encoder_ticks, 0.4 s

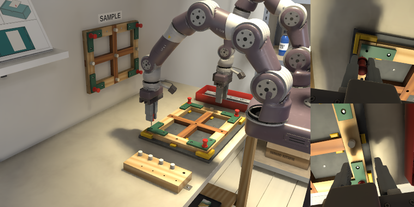R joints -8 17 26 121 0 15 7, 347 -151 87, 0 0 -100, 0 -100 0, 46. L joints 1 31 30 80 0 39 -1, 496 197 87, -1 0 -100, 0 -100 0, 18. Torso joints 708. Base. Camera -147 1135 647, 51 -76 -40, -83 -56 2
1962,2247,2341,3429,2050,2222,2131,46,2061,2406,2388,2954,2047,2496,2036,18,708,0,0,2048

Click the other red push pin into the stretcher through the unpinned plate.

1962,2247,2341,3429,2052,2222,2128,46,2044,2420,2382,2939,2047,2504,2052,0,708,0,0,2048
